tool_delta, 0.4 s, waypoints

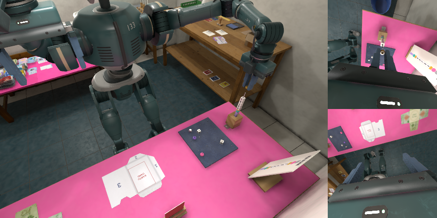R -244 215 324, 0 100 0, -88 0 -47, 110. L 321 458 552, 0 100 0, 48 0 -88, 13. Base. Camera 702, -2 73 69, 100 3 0

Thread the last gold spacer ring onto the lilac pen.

R500500500 L500502521500500500496
